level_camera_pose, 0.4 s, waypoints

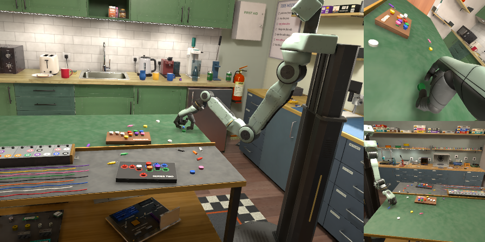R 59 616 1695, 0 100 0, -97 0 25, 16, tips 22 31 128, 23 82 131, 8 52 89, -14 49 79. Base. Camera 630, 2 31 95, 100 -7 0
R515654674500600500403500525016t500500500i500500500m500500500r500500500 B500500500

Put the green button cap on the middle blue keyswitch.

R515658674500600500403500525009t500504501i501493500r500500499
